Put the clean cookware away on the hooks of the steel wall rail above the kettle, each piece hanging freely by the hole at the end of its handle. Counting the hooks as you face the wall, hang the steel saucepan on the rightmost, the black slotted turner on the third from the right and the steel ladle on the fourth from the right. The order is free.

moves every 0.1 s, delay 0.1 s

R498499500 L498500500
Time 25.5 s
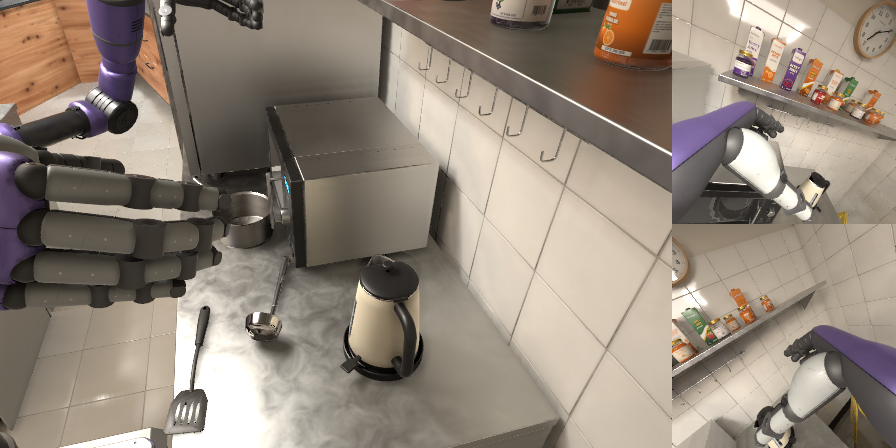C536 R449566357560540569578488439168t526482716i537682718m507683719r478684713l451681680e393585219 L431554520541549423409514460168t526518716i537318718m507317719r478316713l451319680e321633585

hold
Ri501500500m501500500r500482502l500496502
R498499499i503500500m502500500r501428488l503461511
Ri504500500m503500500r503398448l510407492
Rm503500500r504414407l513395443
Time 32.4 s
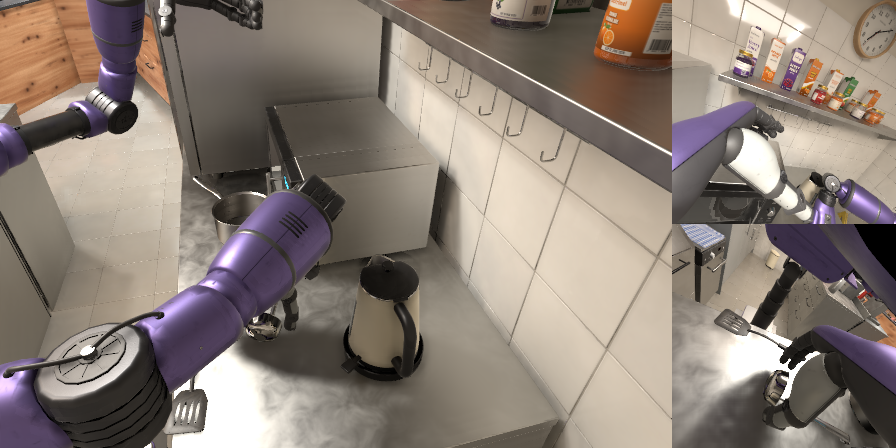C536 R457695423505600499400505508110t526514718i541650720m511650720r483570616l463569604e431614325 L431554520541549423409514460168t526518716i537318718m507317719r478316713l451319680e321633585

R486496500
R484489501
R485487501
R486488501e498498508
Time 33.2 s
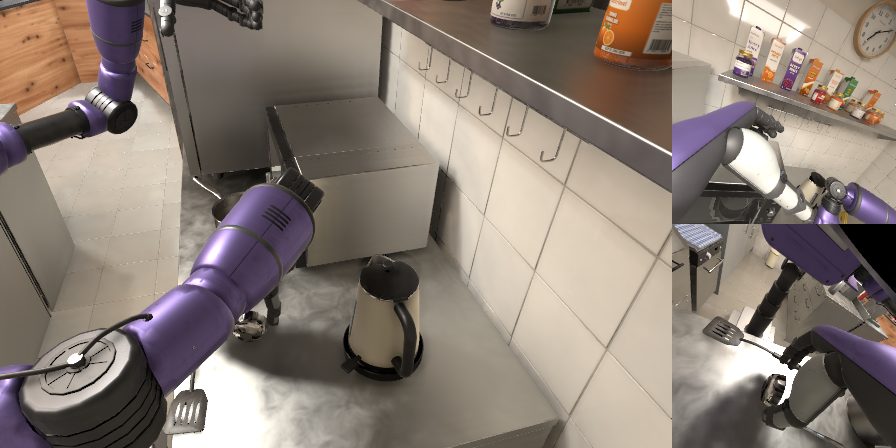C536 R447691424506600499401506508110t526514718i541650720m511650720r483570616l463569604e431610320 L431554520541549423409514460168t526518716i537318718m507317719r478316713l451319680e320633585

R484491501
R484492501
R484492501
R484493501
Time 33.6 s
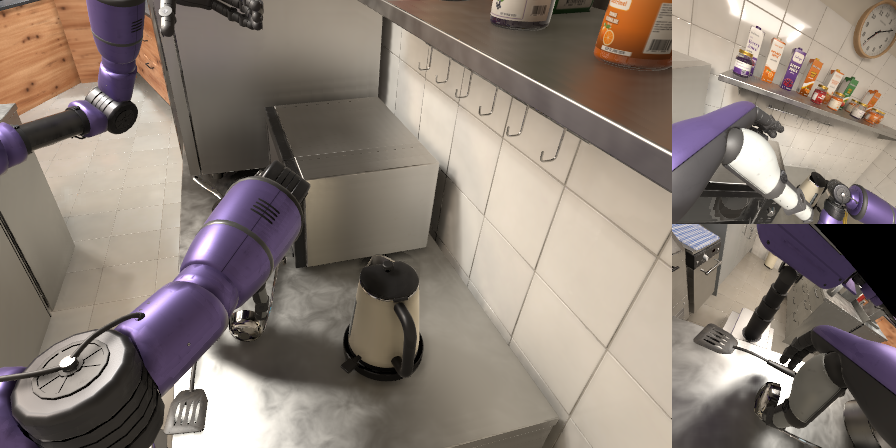C536 R440687425506600500401506508110t526514718i541650720m511650720r483570616l463569604e431608318 L431554520541549423409514460168t526518716i537318718m507317719r478316713l451319680e320633585

R484494501
R483494500
R484493500
R488487500
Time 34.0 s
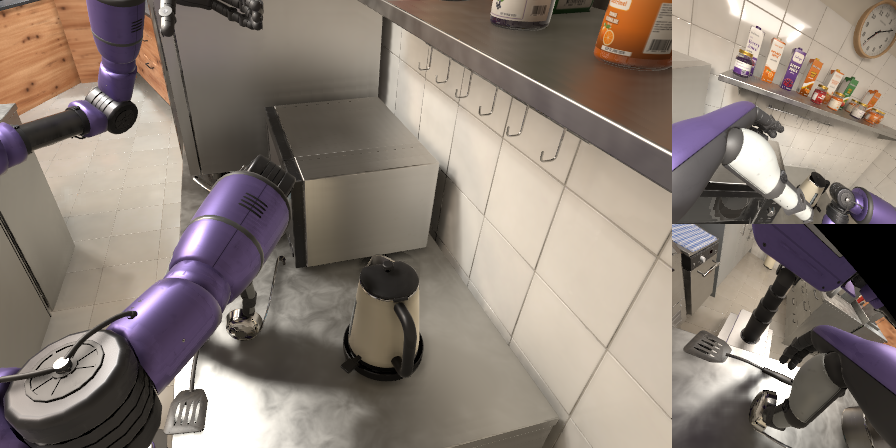C536 R433684425506600499401506508110t526514718i541650720m511650720r483570616l463569604e431606316 L431554520541549423409514460168t526518716i537318718m507317719r478316713l451319680e320633585

R492482501
R496486500
R498495500
hold
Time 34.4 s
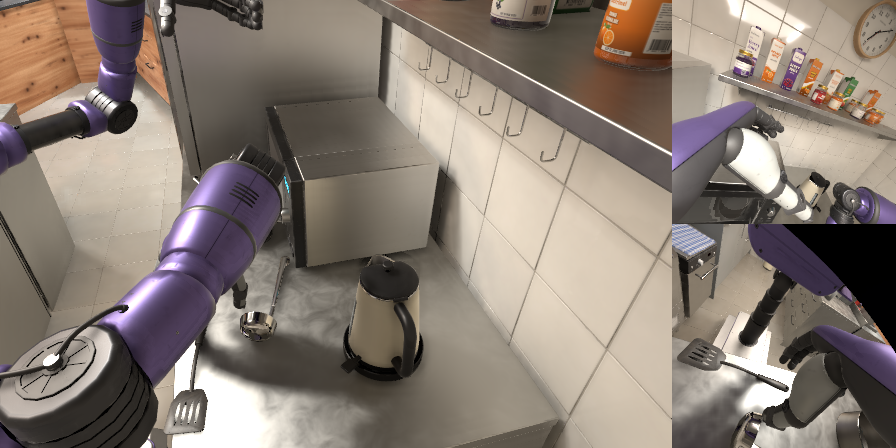C536 R430679426506600500400506508110t526514718i541650720m511650720r483570616l463569604e431603316 L431554520541549423409514460168t526518716i537318718m507317719r478316713l451319680e320633585

hold
hold
hold
hold
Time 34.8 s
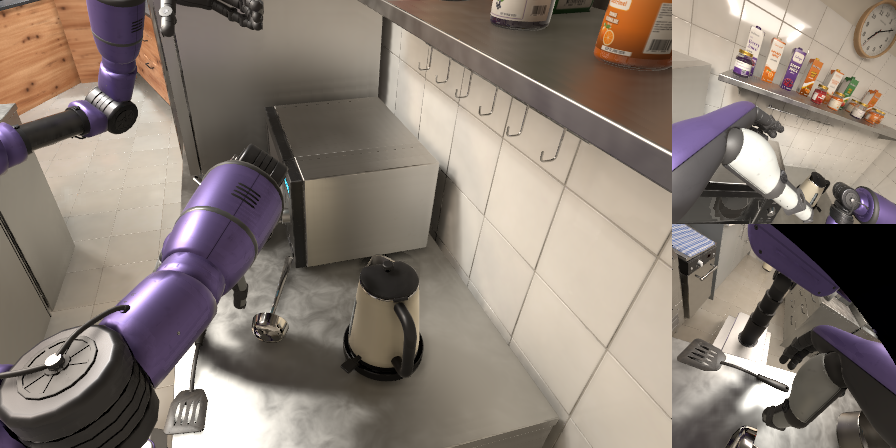C536 R430679425505600500400505508110t526514718i541650720m511650720r483570616l463569604e431604316 L431554520541549423409514460168t526518716i537318718m507317719r478316713l451319680e320633585

R499499499
hold
hold
hold
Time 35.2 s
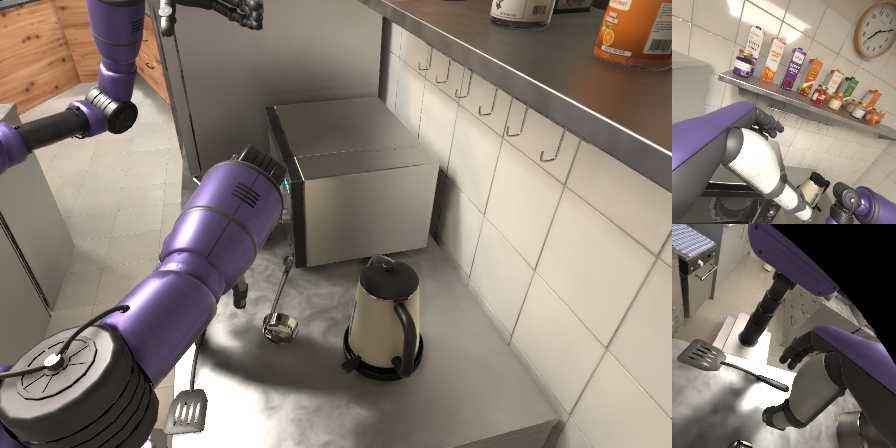C536 R430679425505600500400505508110t526514718i541650720m511650720r483570616l463569604e431604316 L431554520541549423409514460168t526518716i537318718m507317719r478316713l451319680e320633585

hold
R504500508500501498500t500502500i500499500m500498500
R510500515499502496500t500510500i500490500m500490500
R512500518499502495500t500512500i500488500m500488500
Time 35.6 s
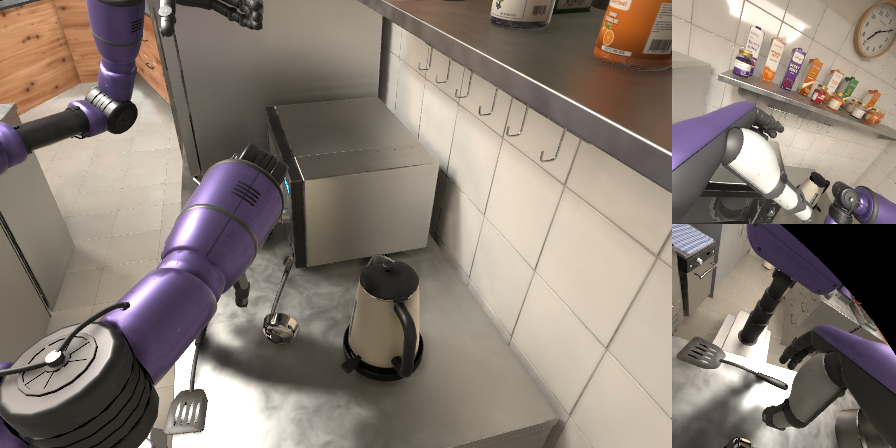C536 R431679427506600500401506509110t526514718i541650720m511650720r483570616l463569604e431603317 L431554519541549423409514460168t526518716i537318718m507317719r478316713l451319680e320633585

R511500519500502495500t500511500i500488500m500488500
R511500518500502494500t500510500i500488500m500487500
R512501517500503494500t500509500i500488500m500487500
R512502518500503494500t500509500i500488500m500487500
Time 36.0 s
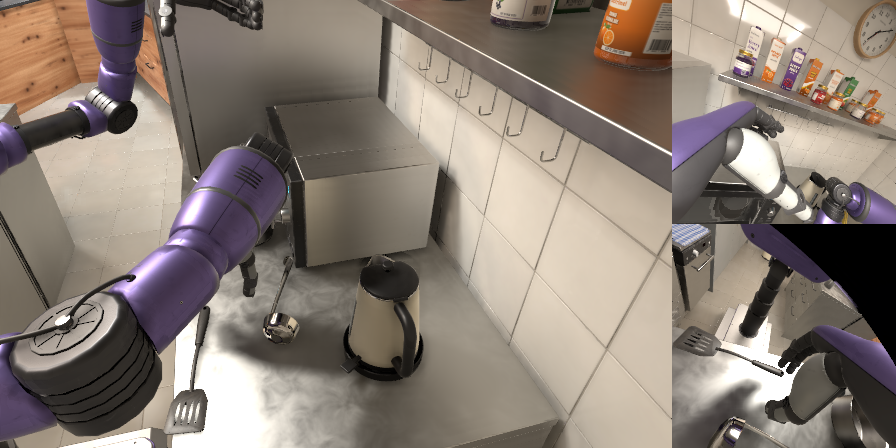C536 R438679435513599497402513512077t527529718i541633720m511632720r483570616l463569604e429602327 L431554520541549423409514460168t526518716i537318718m507317719r478316713l451319680e320633585

R512503518500502494500t500509500i500487500m500487500
R512503517501501494500t500510500i500487500m500487500
R511504516501501493500t499510500i500487500m500487500
R511506516500501493500t499511500i500487500m500489500
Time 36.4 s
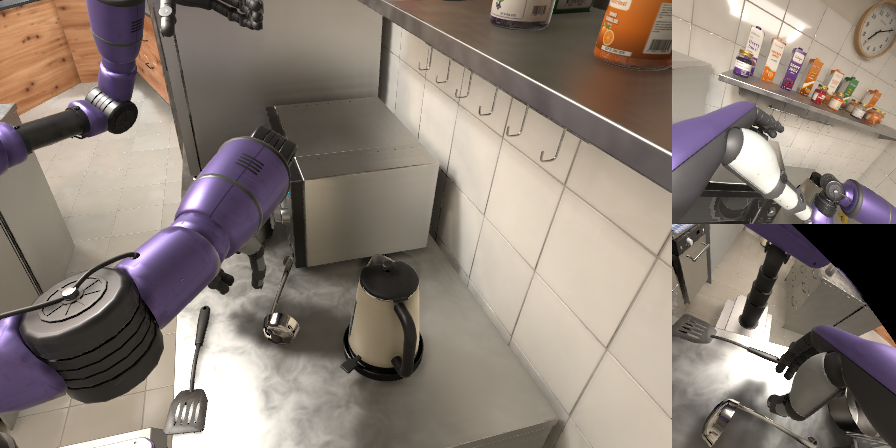C536 R444681442518598496403518515052t527539718i541618720m511617720r483570616l463569604e426601336 L431554520541549423409514460168t526518716i537318718m507317719r478316713l451319680e320633585

R511507516500500493500t500511500i500494500
R511508515500500493500t500512500i500495500e493513525
R512509514501500493500t500503499i500497499m500497499r500500499e495520524
R512510514501500493500t501509497i499493498m500494497r500500496l501500497e494518526
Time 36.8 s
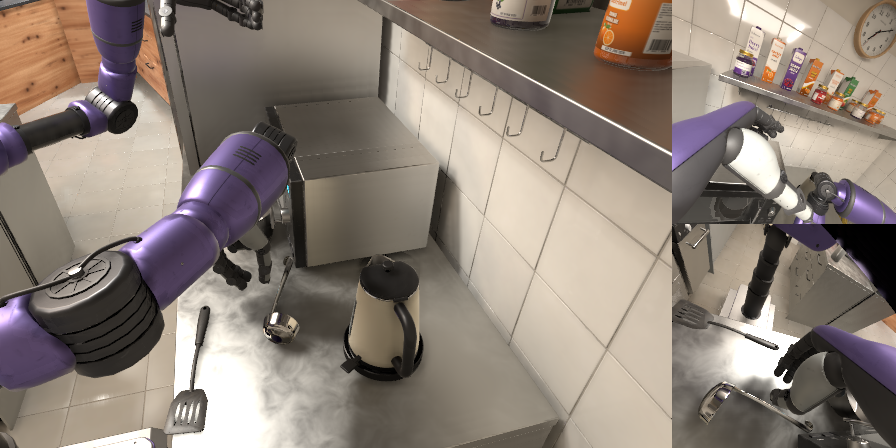C536 R450684450527596494405527516025t526555718i542606720m511606720r483570616l463569604e424601344 L431554520541549423409514460168t526518716i537318718m507317719r478316713l451319680e320633585

R512510514500500493500t500502499i500499499m500499499r499500500l501500500
R510509515500499493500t501509499i499498500m500498499r499500498l500500498
R509509514500499494500t501512498i499496499m500496499r500500495l500500496
R506506508t501514496i499494498m500494498r500500495l501501496
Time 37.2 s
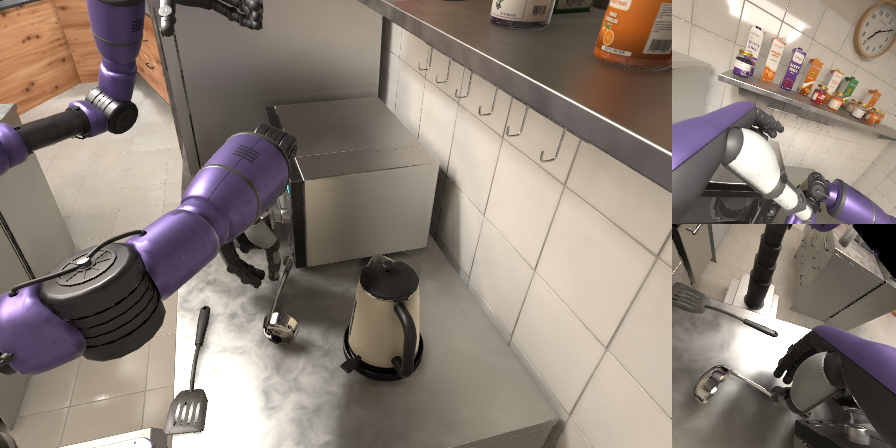C536 R456689457534594493407534515015t527561716i541603719m511603718r482570614l463569602e421605353 L431554520541549423409514460168t526518716i537318718m507317719r478316713l451319680e321633585

R501501502501500497500t499494502i501504501m500504502r500500503l501500503
Rr500500504l500500503
Rr500500504l500500503
Rr500500502l500499502
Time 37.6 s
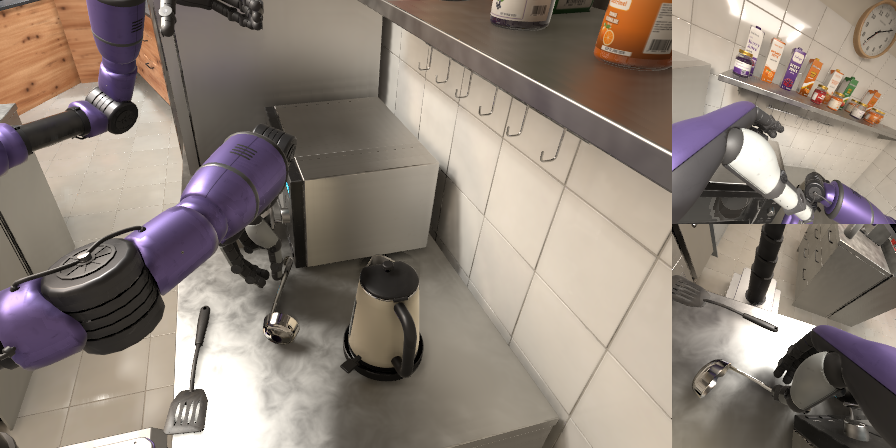C536 R458690458537593493409537515018t527560717i541605719m511605719r483570614l462569603e420605355 L431554520541549423409514460168t526518716i537318718m507317719r478316713l451319680e320633585

hold
R501504499
R503510498l501500500
R505515498
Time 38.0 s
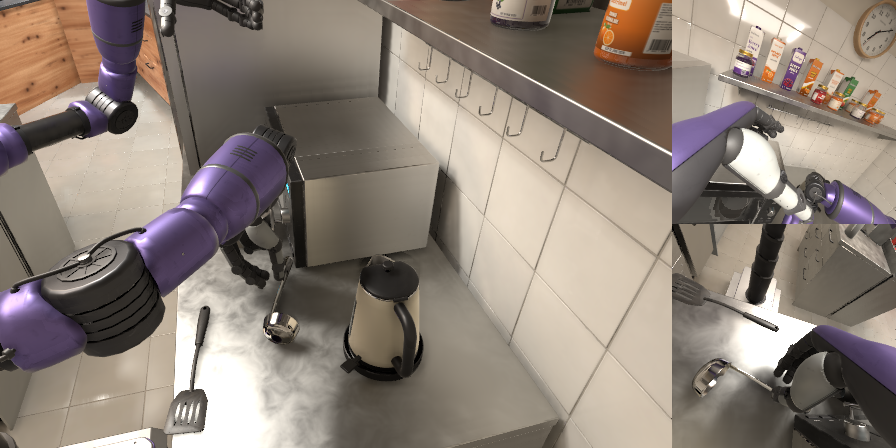C536 R458690458537593494409537515021t526558718i541605719m511605720r483570616l462568605e420605355 L431554520541549423409514460168t526518716i537318718m507317719r478316713l451319680e320633585

R505515498
R503513498e497524515
R502509499e497526514
R502508499
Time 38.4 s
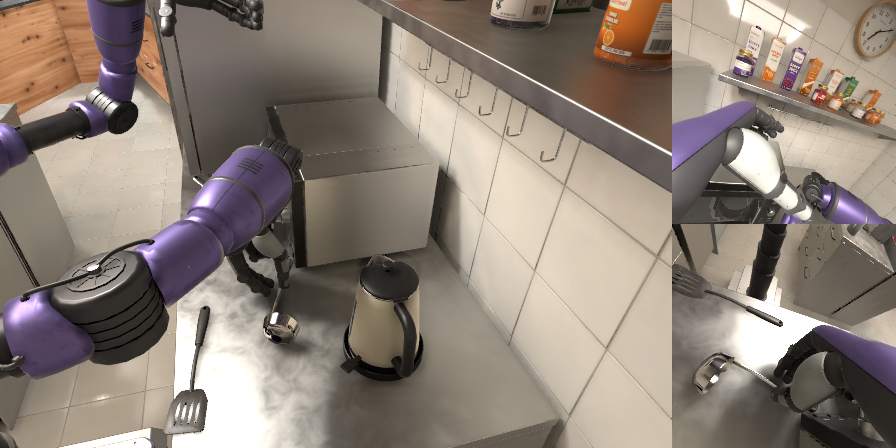C536 R461697458536593493408537515021t526558718i541605719m511605720r483570616l463568604e421610355 L431554520541549423409514460168t526518716i537318718m507317719r478316713l451319680e320633585

R502507498
R501503499
hold
hold
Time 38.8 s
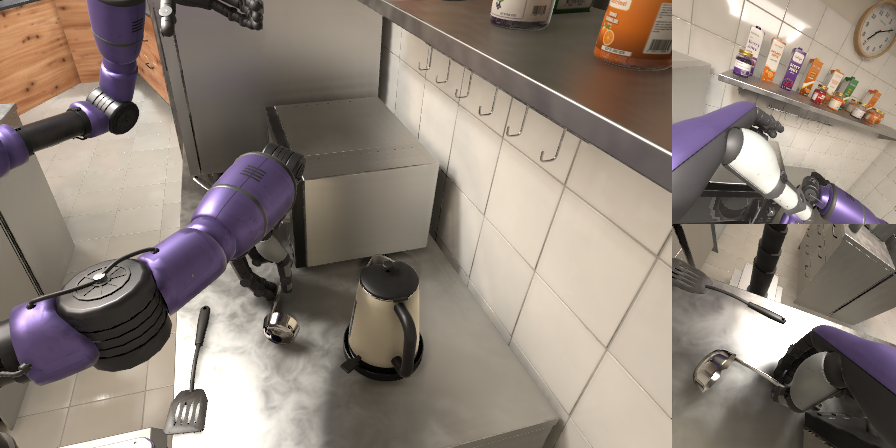C536 R462700457537593493408537515021t526558718i541605719m511605720r483570616l463568604e421614355 L431554520541549423409514460168t526518716i537318718m507317719r478316713l451319680e321633585

hold
hold
R499500499t500506500i500495500m500494500
hold
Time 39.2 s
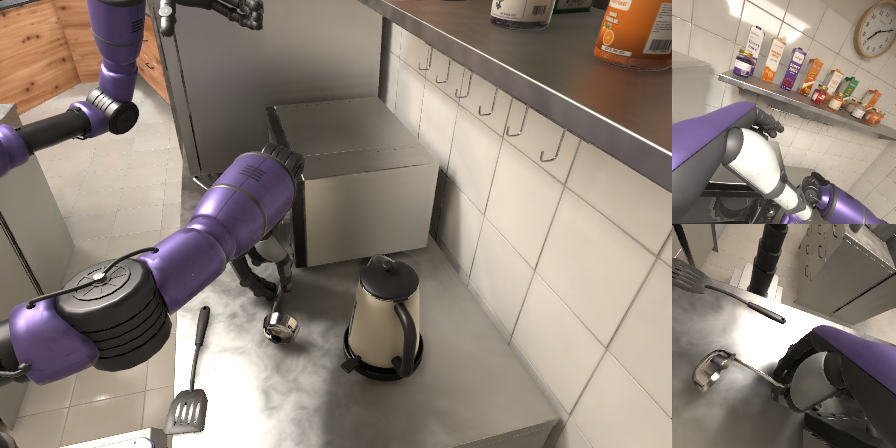C536 R462700457537593494409537515021t526558718i541605719m511605720r483570616l463568604e421614355 L431554520541549423409514460168t526518716i537318718m507317719r478316713l451319680e321633585

R498501499i500495500m500494500
R498501499t500505500i500495500m500494500
Rt500505500i500495500m500494500
Ri500495500m500494499
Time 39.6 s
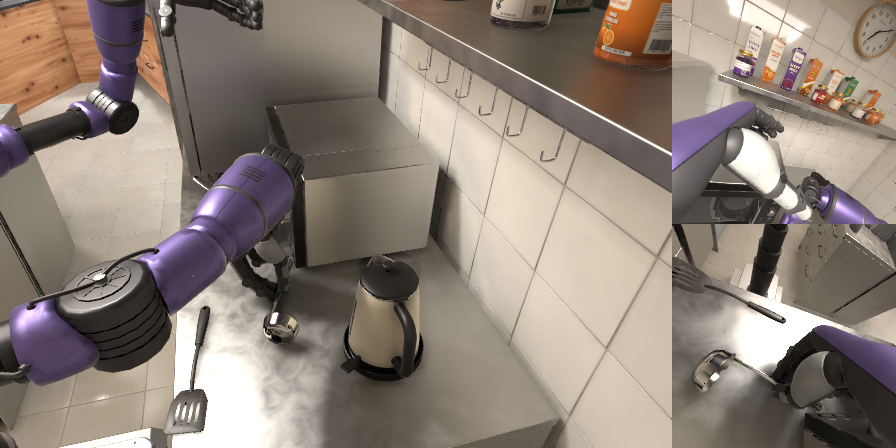C536 R462701457537593494408537515007t527564718i541598719m511598720r483570616l463568604e421614355 L431554520541549423409514460168t526518716i537318718m507317719r478316713l451319680e321633585

Rt500505500i500495500m500499499
Rt500505498i500498499m500497498r500500499
Rt501514495i498495498m500493497r500501496l500501496
Rt502523491i497491496m499488495r500500495l501501495
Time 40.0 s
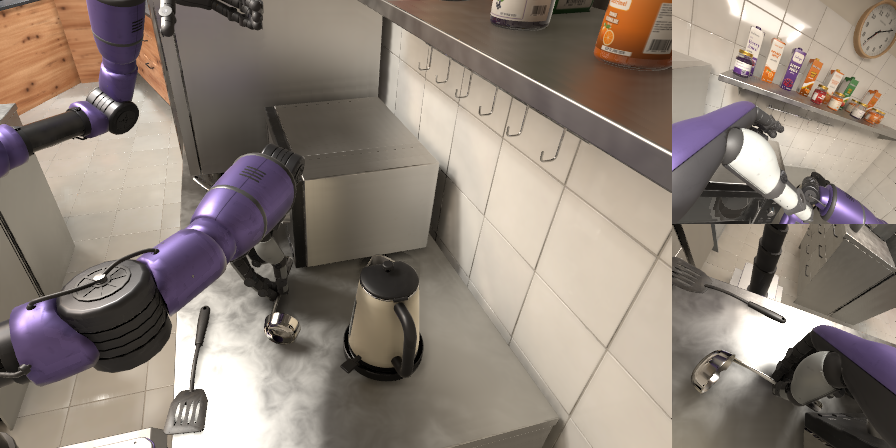C536 R462701457537593494409537515000t527568718i542595720m511595719r483570615l463568604e421614355 L431554520541549423409514460168t526518716i537318718m507317719r478316713l451319680e321633585

Rt502525491i497489496m499487494r500500495
Ri498488495r500500495l501501496
R497499499r500501495l501501496
R484494497501501500500r500501495l501501496
